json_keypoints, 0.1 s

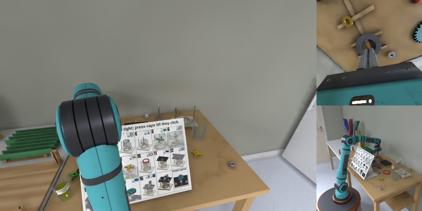R 676 357 854, 0 0 -100, -100 0 0, 4. Base. Camera -37 -81 1393, 88 7 -47, 7 -100 -1
{"arm": {"points": [676.7, 357.0, 973.8, 688.5, 356.6, 853.8, 664.3, 356.5, 853.8]}, "base": [0.0, 0.0, 0.000]}

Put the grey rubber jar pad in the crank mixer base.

{"arm": {"points": [677.0, 354.4, 961.3, 690.2, 353.9, 841.3, 663.1, 353.9, 841.4]}}
